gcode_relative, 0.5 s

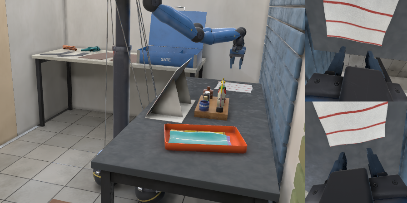R 665 23 165, 0 0 -100, 96 -29 0, 49. L 716 202 165, 0 0 -100, -96 29 1, 49. Base. Camera 141 -2203 568, -2 96 -29, 100 3 4

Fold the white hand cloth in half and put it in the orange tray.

T1 G91 G1 X-0.1 Y-0.9 Z-46.6
T2 G91 G1 X0.7 Y0.1 Z-47.9
